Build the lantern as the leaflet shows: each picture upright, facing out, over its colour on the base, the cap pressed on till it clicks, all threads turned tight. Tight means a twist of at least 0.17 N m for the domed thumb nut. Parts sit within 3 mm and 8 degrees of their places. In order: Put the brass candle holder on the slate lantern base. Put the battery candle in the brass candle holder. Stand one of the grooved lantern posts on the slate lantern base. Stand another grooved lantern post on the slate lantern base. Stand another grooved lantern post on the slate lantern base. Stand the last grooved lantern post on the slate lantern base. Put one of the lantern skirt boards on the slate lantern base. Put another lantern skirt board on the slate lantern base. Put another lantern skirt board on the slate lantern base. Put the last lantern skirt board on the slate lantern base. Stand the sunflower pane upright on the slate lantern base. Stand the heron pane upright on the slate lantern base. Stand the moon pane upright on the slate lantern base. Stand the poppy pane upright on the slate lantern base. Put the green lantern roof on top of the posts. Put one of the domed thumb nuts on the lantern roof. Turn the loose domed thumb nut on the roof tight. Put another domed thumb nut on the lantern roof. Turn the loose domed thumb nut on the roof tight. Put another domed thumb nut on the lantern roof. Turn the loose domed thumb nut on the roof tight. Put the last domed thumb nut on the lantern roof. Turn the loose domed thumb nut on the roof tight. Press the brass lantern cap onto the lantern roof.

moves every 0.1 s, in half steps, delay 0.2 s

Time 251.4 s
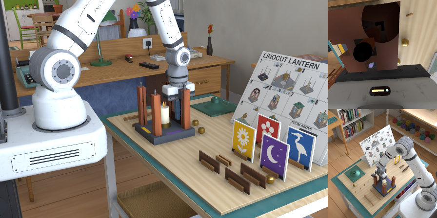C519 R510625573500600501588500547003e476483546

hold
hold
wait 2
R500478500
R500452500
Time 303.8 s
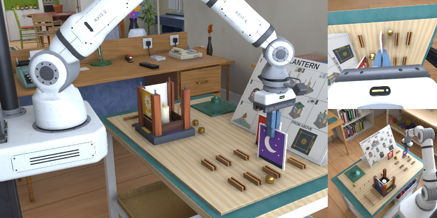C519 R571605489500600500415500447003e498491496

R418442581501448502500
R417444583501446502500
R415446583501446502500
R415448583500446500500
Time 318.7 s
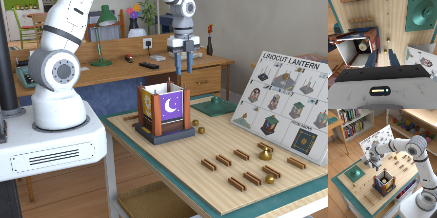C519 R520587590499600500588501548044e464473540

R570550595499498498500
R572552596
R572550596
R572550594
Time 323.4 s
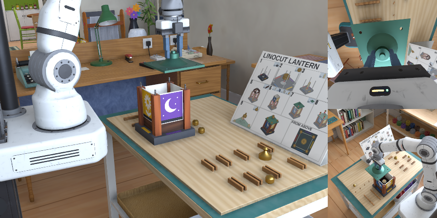C519 R504568578500600500588500548039e445461524

R488548485
R498526499
R500508500
R500498500
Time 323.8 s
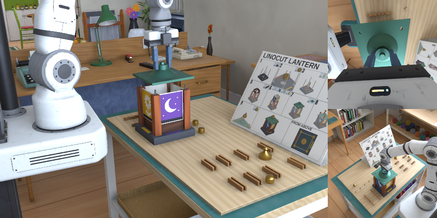C519 R496577568500600500588500547039e441460520

hold
R500500500
R500508500
R499518498
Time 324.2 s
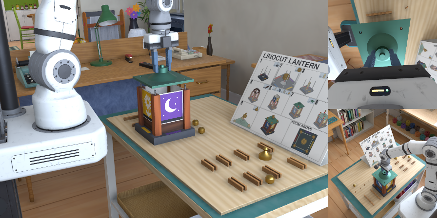C519 R496578568500600500588500547039e442460521

R499524498
R500524500
R498520501
R500518500
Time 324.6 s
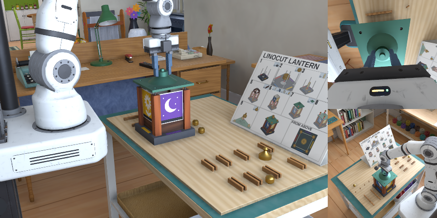C519 R496582568500600500588500547039e444461522

R500512500
hold
hold
hold
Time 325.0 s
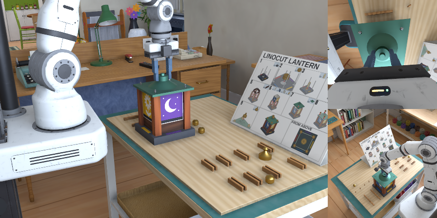C519 R496586568500600500588500547039e446462524

R500500500500500500513
hold
hold
hold
hold
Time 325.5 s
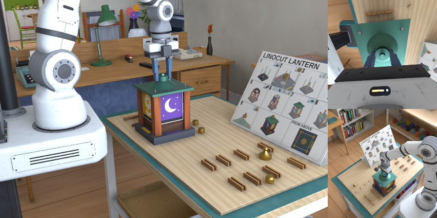C519 R496586568500600500588500547041e446462524

hold
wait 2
R500476500
R502450499500498500500
R514420498499488504500
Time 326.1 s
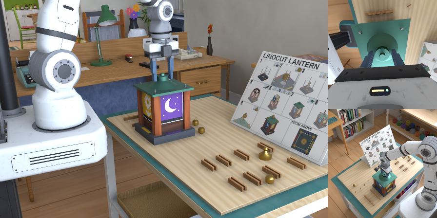C519 R496586568500600500588500547052e446462524

R530410496501472510489
R555430495502452516500
R571464493506436521500
R579488493509428525500
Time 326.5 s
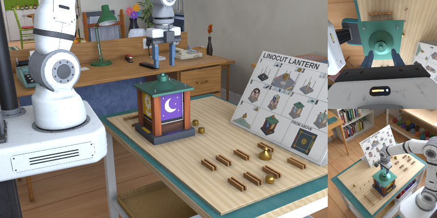C519 R499572568497600500583503555052e442460519

R579498493511428524500
R577504493515428523500
R575514494518430522500
R567550494518440520500
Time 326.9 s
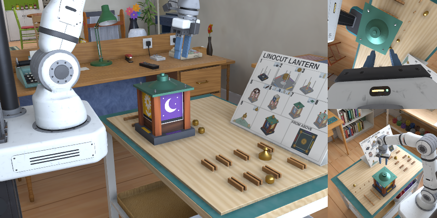C519 R514567567480598500547509588041e456465524

R552590494514454515500
R529620498508474508500
R510634499
R500638500
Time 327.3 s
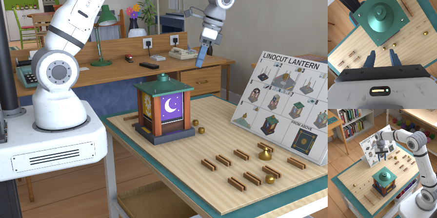C519 R528576565466594500506502600041e475475529

R498638499
R500632500
R500620500
R498592501
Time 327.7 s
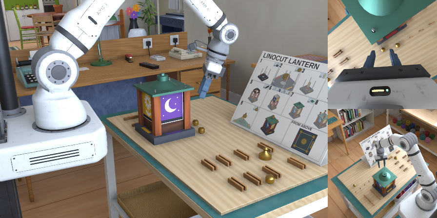C519 R529604565465594500502501600041e488487535

R498560501
R500528500
hold
R500500500
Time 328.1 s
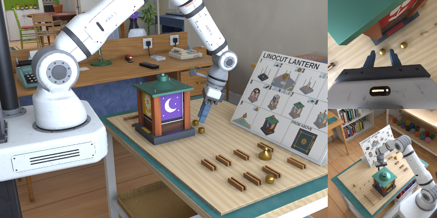C519 R529624565465594500502501600041e496498539

hold
hold
hold
R501518498
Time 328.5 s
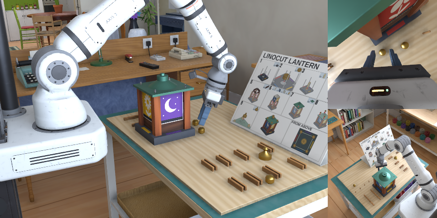C519 R529626565465594500502500600041e496498539

R501536498
R502544499
R500538500
R500522500
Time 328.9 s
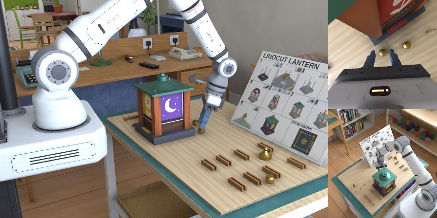C519 R529631565465594500502501600041e498501540

R500508500
hold
R498500501500500500472
hold
hold
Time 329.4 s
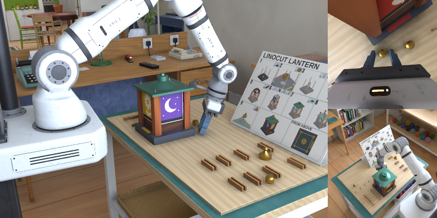C519 R529635565465594500502500600041e500504541

hold
hold
hold
hold
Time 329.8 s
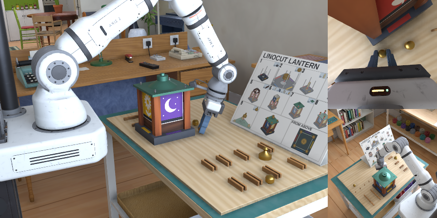C519 R529635565465594500502500600024e500504541

hold
R499478498
R500452500
R500416500
R500392500
